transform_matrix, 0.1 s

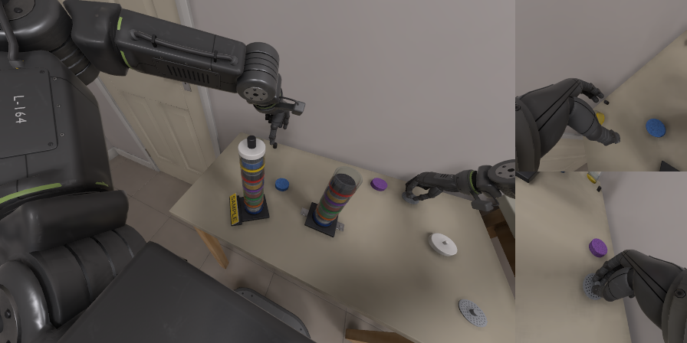R 617 -278 21, 0 0 -100, 49 87 0, 4, tips 13 31 104, 20 47 105, 5 48 105, -8 33 50, -18 33 45. L 503 159 201, 0 -1 -100, -100 0 0, 67, tips 13 0 104, 20 -79 105, 5 -79 105, -8 -34 55, -18 -33 50. Base. Camera 124 34 487, 59 29 -75, 44 -90 0
right matrix: -0.872 0.490 -0.001 0.617 0.490 0.872 -0.001 -0.278 0.000 -0.001 -1.000 0.021; gripper: 0.004; thumb: 0.013 0.031 0.104; index: 0.020 0.047 0.105; middle: 0.005 0.048 0.105; ring: -0.008 0.033 0.050; little: -0.018 0.033 0.045
left matrix: 0.005 -1.000 0.001 0.503 -1.000 -0.005 -0.005 0.159 0.005 -0.001 -1.000 0.201; gripper: 0.067; thumb: 0.013 0.000 0.104; index: 0.020 -0.079 0.105; middle: 0.005 -0.079 0.105; ring: -0.008 -0.034 0.055; little: -0.018 -0.033 0.050
base: 0.000 0.000 0.000

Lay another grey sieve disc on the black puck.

right matrix: -0.899 0.439 -0.001 0.599 0.439 0.899 -0.001 -0.256 0.000 -0.001 -1.000 0.057; gripper: 0.000; thumb: 0.014 0.044 0.100; index: 0.019 0.041 0.103; middle: 0.005 0.041 0.102; ring: -0.008 0.034 0.048; little: -0.018 0.034 0.044
left matrix: 0.005 -1.000 0.001 0.502 -1.000 -0.005 -0.005 0.159 0.005 -0.001 -1.000 0.201; thumb: 0.013 0.001 0.105
